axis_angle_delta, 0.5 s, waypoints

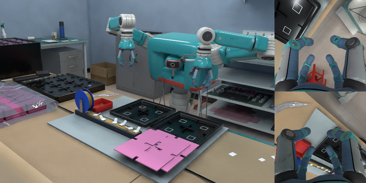R 482 1 953, 0 0 -100, 0 100 0, 49, tips 0 -35 123, 27 0 124, 0 27 124, -27 0 124. L 369 385 910, 0 0 -100, 0 -100 0, 50, tips 0 36 124, 27 0 124, 0 -28 124, -27 0 124. Base. Camera 1304 986 1219, -64 -70 -31, -74 67 2

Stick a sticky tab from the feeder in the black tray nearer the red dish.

right position: -0.1 0.0 0.0; rotation: 0.03 -1.00 0.04 0.1; gripper: 2.1; thumb: 0.0 1.8 -0.4; index: -1.8 0.0 -0.7; middle: 0.0 -1.8 -0.7; ring: 1.8 0.0 -0.7
left position: -0.1 0.0 0.0; gripper: 2.7; thumb: 0.0 -1.5 -0.3; index: -1.3 0.0 -0.4; middle: 0.0 1.3 -0.4; ring: 1.3 0.0 -0.4
base: 1.0 -0.3 3.3
